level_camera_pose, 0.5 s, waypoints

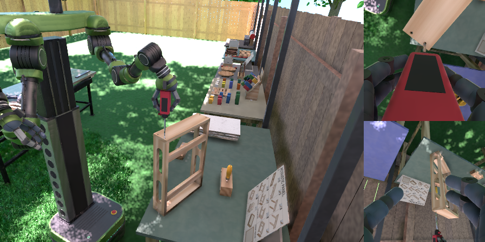R -489 496 741, 54 82 18, -39 5 92, 55, tips 0 -37 145, 12 35 146, -12 36 147. L -46 438 964, -1 100 1, 99 1 -14, 35, tips 0 25 144, 12 -26 146, -12 -26 145. Base. Camera 1867, 3 46 89, 100 -6 0
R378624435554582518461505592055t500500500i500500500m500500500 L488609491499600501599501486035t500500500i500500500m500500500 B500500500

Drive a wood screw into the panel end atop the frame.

Rt500500499 L489613491499600501599501486020t500459477i500535486m500535486
